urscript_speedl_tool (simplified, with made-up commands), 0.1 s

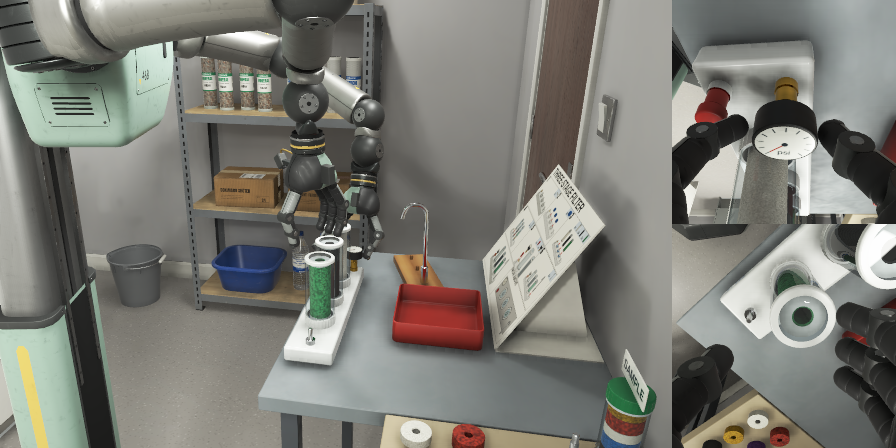R -41 354 925, 3 100 3, 71 -4 70, 65, tips 0 -42 145, 23 40 147, 0 40 146, -23 40 147. L 44 497 1178, -12 94 -32, 94 0 -35, 44, tips 0 31 145, 23 -83 143, 0 -30 146, -23 -88 141. Base. Camera 1429, 0 34 94, 100 0 0

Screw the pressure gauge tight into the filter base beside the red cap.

right: speedl(in_tool([0.000, 0.000, 0.000, 0.00, 0.00, 0.00]), a=5)
right: rq_move(125)
right: set_thumb([0.000, 0.000, 0.000])
right: set_index([0.000, 0.000, 0.000])
right: set_middle([0.000, 0.000, 0.000])
right: set_ring([0.000, 0.000, 0.000])
left: speedl(in_tool([0.009, -0.004, -0.004, -0.28, 0.02, -0.83]), a=5)
left: rq_move(165)
left: set_thumb([0.000, 0.000, 0.000])
left: set_index([0.000, -0.021, -0.023])
left: set_middle([0.000, 0.000, 0.000])
left: set_ring([0.000, 0.000, 0.000])
set_base([0.000, 0.000, 0.00])
